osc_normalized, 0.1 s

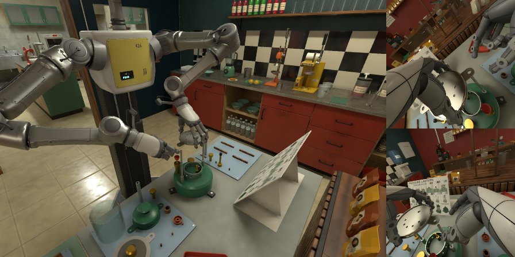R 520 -121 281, 0 77 -64, 100 0 1, 26, tips 14 22 134, 16 80 136, 7 47 80, -11 44 72. L 508 -13 274, -5 3 -100, -100 8 5, 104, tips 10 2 135, 32 -116 129, 6 -123 128, -23 -118 125. Base. Camera 980 -506 700, -59 65 -48, 74 67 0

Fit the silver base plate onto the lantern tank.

[0.006, 0.006, -0.003, 0.000, 0.000, 0.000, 0.51, 0.000, 0.000, 0.000, 0.000, 0.000, 0.000, 0.000, 0.000, 0.000, 0.000, 0.000, 0.000, 0.000, 0.007, 0.000, 0.000, 0.000, 0.000, -0.76, 0.000, 0.000, 0.000, 0.000, 0.000, 0.000, 0.000, 0.000, 0.000, 0.000, 0.000, 0.000, 0.000, 0.000, 0.000]
